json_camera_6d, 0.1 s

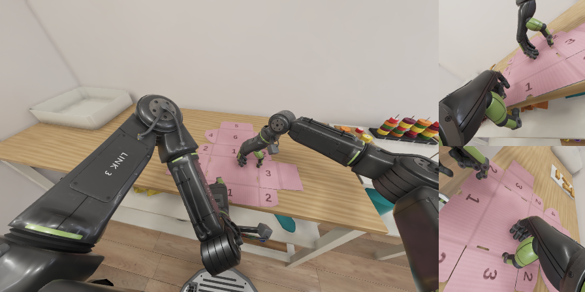R 132 76 605, 20 75 63, -93 -6 37, 47, tips 15 19 124, 21 86 126, 4 75 126, -12 76 122, -28 78 109. L -1 179 504, -5 39 92, 8 92 -38, 33, tips 16 -13 109, 15 -80 110, 6 -44 74, -10 -40 66, -21 -39 59. Base. Head 8 43. Camera 495, 0 -73 -68
{"right": {"position": [0.132, 0.076, 0.605], "rotation": [-0.320, 0.653, -0.686, -0.926, -0.063, 0.372], "gripper": 0.047, "thumb": [0.015, 0.019, 0.124], "index": [0.021, 0.086, 0.126], "middle": [0.004, 0.075, 0.126], "ring": [-0.012, 0.076, 0.122], "little": [-0.028, 0.078, 0.109]}, "left": {"position": [-0.001, 0.179, 0.504], "rotation": [0.995, -0.056, 0.078, 0.082, 0.921, -0.381], "gripper": 0.033, "thumb": [0.016, -0.013, 0.109], "index": [0.015, -0.080, 0.110], "middle": [0.006, -0.044, 0.074], "ring": [-0.010, -0.040, 0.066], "little": [-0.021, -0.039, 0.059]}, "base": [0.000, 0.000, 0.000], "head": [0.138, 0.751]}

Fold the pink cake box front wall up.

{"right": {"position": [0.132, 0.095, 0.601], "rotation": [-0.312, 0.649, -0.694, -0.923, -0.032, 0.384], "gripper": 0.045, "thumb": [0.015, 0.019, 0.124], "index": [0.023, 0.082, 0.126], "middle": [0.004, 0.075, 0.126], "ring": [-0.012, 0.076, 0.122], "little": [-0.028, 0.077, 0.109]}, "left": {"position": [-0.001, 0.179, 0.504], "rotation": [0.994, -0.062, 0.085, 0.089, 0.924, -0.373], "gripper": 0.034, "thumb": [0.016, -0.013, 0.109], "index": [0.015, -0.080, 0.110], "middle": [0.006, -0.044, 0.074], "ring": [-0.010, -0.040, 0.066], "little": [-0.021, -0.039, 0.059]}, "base": [0.000, 0.000, 0.000], "head": [0.137, 0.750]}
